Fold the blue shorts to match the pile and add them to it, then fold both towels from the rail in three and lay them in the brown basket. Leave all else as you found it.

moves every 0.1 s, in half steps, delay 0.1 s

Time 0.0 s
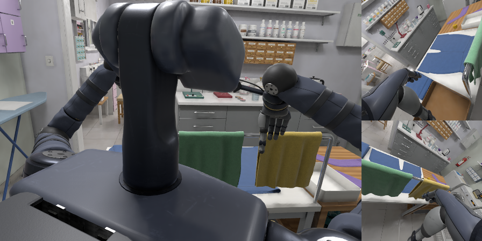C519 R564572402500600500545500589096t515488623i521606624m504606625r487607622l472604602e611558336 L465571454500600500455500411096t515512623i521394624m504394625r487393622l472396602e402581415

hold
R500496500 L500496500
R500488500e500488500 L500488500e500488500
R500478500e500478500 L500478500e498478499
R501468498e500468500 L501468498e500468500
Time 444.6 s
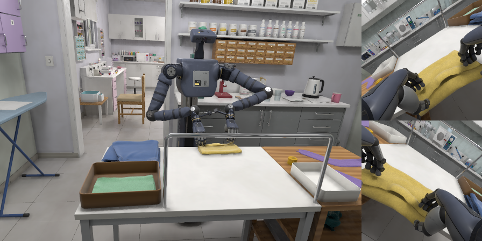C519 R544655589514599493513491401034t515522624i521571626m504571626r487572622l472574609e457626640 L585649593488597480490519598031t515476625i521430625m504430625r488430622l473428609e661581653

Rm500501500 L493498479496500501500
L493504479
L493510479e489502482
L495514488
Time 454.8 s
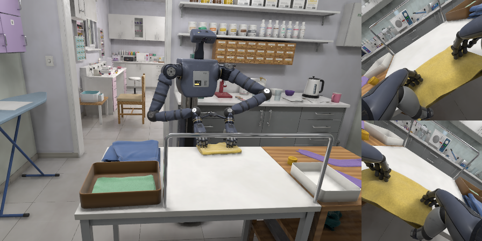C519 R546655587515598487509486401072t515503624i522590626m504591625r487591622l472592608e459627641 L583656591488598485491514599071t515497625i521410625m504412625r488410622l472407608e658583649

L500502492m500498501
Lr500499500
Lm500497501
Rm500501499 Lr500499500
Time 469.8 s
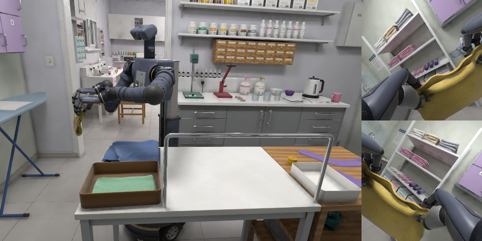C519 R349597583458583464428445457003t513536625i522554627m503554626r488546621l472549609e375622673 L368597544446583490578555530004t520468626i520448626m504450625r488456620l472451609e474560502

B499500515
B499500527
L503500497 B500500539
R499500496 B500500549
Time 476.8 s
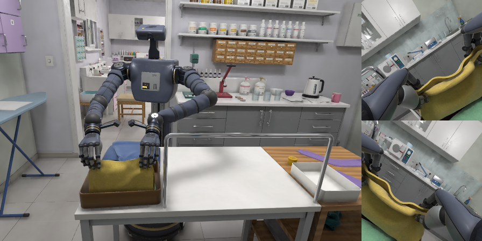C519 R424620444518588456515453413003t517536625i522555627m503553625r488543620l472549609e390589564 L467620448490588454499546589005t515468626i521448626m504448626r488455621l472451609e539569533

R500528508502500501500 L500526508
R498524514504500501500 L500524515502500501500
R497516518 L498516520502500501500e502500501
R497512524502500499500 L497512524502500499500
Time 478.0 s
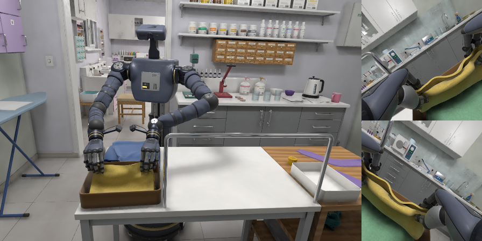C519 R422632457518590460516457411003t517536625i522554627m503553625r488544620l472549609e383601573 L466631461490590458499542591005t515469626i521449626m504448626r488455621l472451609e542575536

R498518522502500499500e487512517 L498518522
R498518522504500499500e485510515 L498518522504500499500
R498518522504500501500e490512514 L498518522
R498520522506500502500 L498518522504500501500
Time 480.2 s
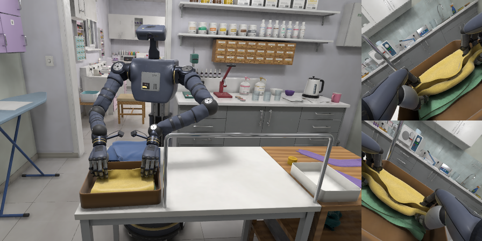C519 R421647473517594470516468407009t516536624i522560627m504559625r486558622l470560611e378610584 L465647477490594468498532595011t515468625i522442627m504442625r487442622l470440611e542581538

R500502506504500499500t499478499i499518498m500515500r501514499l502513499 L498502506t500520499i499483498m501485499r501489499
R501500504504500499500t500491500i499508499m500509500r501506498l502508499 L501498504504500501500t500508499i499492499m500490500r501494499l501493499
R498500506506500500500t500498500i500502500 L500498506508500502500t500500499m500495500
R498498506508500502500t500501500l501503499 L498498506510500501500t500498500i500499500
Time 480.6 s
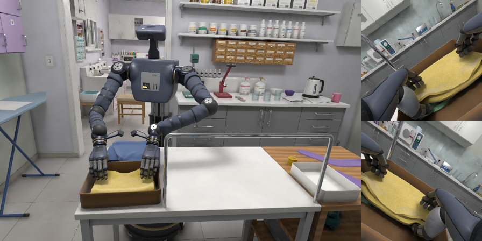C519 R421648474517595473516471406051t515512624i521580625m504578625r487579622l472580610e378610584 L464648478489595471498529596051t515488624i521421625m504422625r488422622l472420610e542581538

R498498506510500503500 L498498506508500500500r500499500
R500498506510500501500t500501500 L500498506508500500500
R500500506508500500500 L500498506508500502500
R500498506506500500500 L500498506506500502500
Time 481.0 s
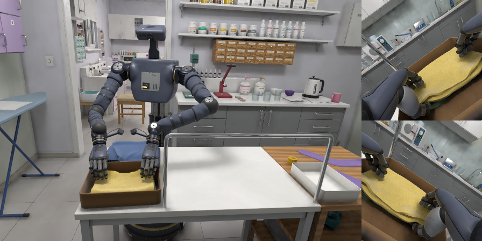C519 R421648476516597480516478404051t515514624i521580626m504579625r487580621l473582609e378608582 L464647480489597478498522597050t515486624i521421625m504421625r488420622l472418610e543580538

R500498508 L500498508504500499500
R498498508504500501500 L498498508504500499500
R498498508506500502500 L498498508504500501500
R500498506 L500498506504500501500
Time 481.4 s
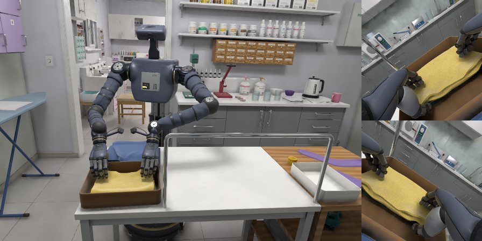C519 R421647477515597484516481403050t515514624i521580626m504579625r487580621l473582609e377608582 L464647482488597481498519598050t515486624i521421625m504421625r488420622l472418610e543580538

R500498506504500499500 L500498506504500499500
R498498506506500500500 L498498506504500499500
R498496506 L498496506
R499496504
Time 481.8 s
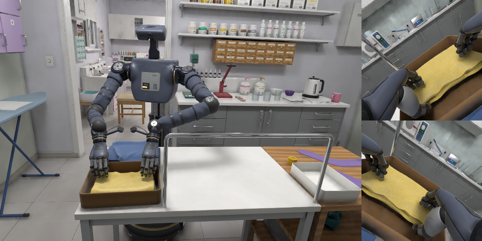C519 R421647479515598487516485403050t515514624i521580626m504579625r487580621l473582609e377607582 L464647483488598484497516599050t515486624i521421625m504421625r488420622l472418610e543579538

hold
L499498502
Le501492498
R499500502
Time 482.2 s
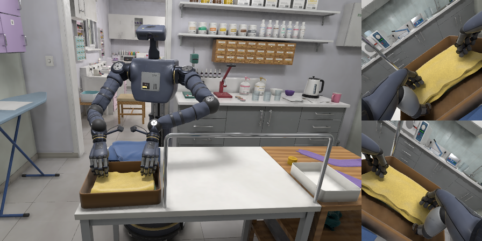C519 R421646479515598487516485402050t515514624i521580626m504579625r487580621l473582609e376607582 L464646483488598484498516599050t515486624i521421625m504421625r488420622l472418610e543579538

hold
hold
hold
R500488500t500492500i500508500m500509500r500508500l500508500 L500490500502500501500t500508500i500491500m500492500r500492500l501492499
R500476500t500490500i500510500m500510500r500510500l500509500 L500476500t500510500i500490500m500490500r500490500
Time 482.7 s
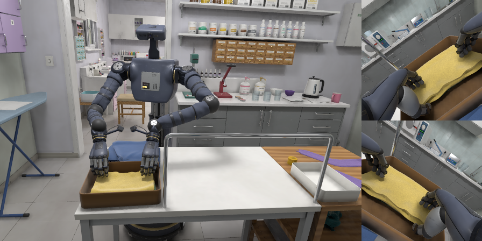C519 R421646479515598487516485402050t515514624i521580626m504579625r487580621l473582609e376607582 L464646483488598484498516599050t515486624i521421625m504421625r488420622l472418610e543578538

R500460500 L500460500501500502500
R502448501502498501500l500502499 L502448501501500502500t500504500
R501440502 L502442501502500501500
R499436504 L501438502502500501500e510462493
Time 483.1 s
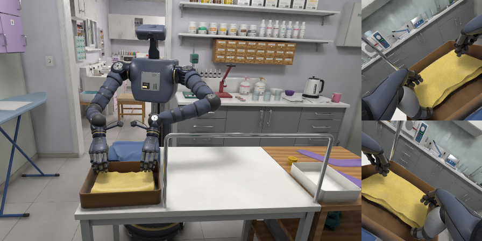C519 R421638479515598488517485403069t515505624i521589626m504589625r487590621l473589609e375605581 L464638484487598485497514599069t515495624i521411625m504411625r488411622l473410609e545575537

R496436507 L502436509
R495434509 L501434513
R496436515e482476491 L502436515
R495436517 L504438516
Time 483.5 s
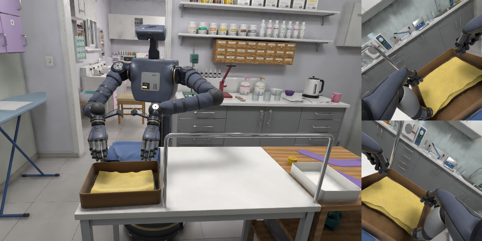C519 R420624481515598488517485403070t515504624i521589626m504589625r487590621l473588610e372602579 L464624485487598486497514599070t515496624i521411625m504411625r488410622l473410609e548567536

R494442519 L503442518
R494446521 L502444521
R491448522 L501446525
R490450528502500501500 L502450530
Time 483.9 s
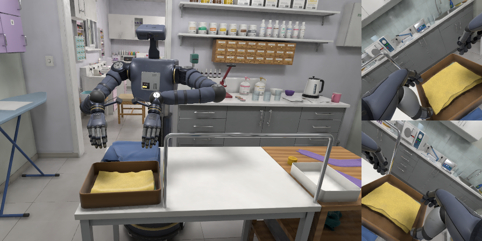C519 R419611485515598488517485403070t515504624i521589626m504589625r487590621l473588610e368597578 L465611489487598486497514599070t515496624i521411625m504411625r488410622l473410609e550562537

R490450535 L505452535e510470501
R491452539 L505452541e506470502
R489456545 L503454547
R488456549 L503458549
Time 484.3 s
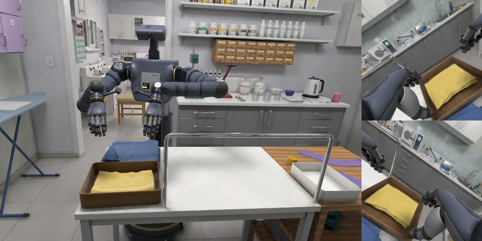C519 R417602491515598488517486402070t515504624i521589626m504589625r487590621l473588610e363595579 L466602495487598486497514599070t515496624i521411625m504411625r488410622l473410609e552557537

R486462550 L502462551
R486466548 L503464549
R489476538 L502474538
R492482527 L502484528
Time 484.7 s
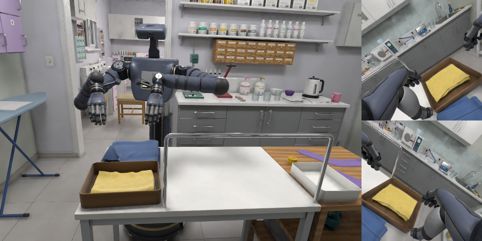C519 R414592503515598488517485402070t515504624i521589626m504589625r487590621l473588610e358593583 L466592508486598486497514599070t515496624i521411625m504411625r488410622l473410609e553553537

R498490514 L500492515
hold
R501500498 L500500500
hold
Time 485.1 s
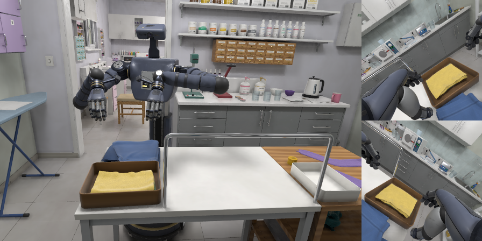C519 R413589507515598488517486402070t515504624i521589626m504589625r487590621l473588610e356592584 L466589511487598486497514599070t515496624i521411625m504411625r488410622l473410609e553552537

hold
hold
hold
hold
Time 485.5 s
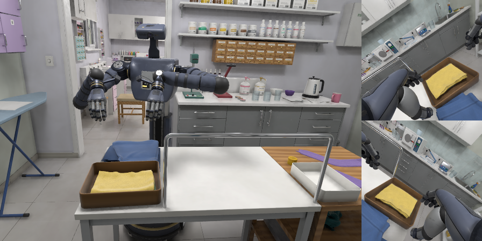C519 R413590507515598489517486402070t515504624i521589626m504589625r487590621l473588610e356592584 L466589511487598486497514599070t515496624i521411625m504411625r488410622l473410609e553552537

hold
hold
hold
hold
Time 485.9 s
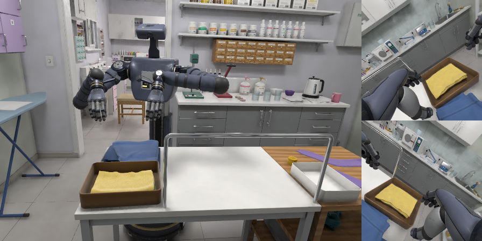C519 R413590507515598489517486402070t515504624i521589626m504589625r487590621l473588610e356592584 L466589511487598486497514599070t515496624i521411625m504411625r488410622l473410609e553552537

done
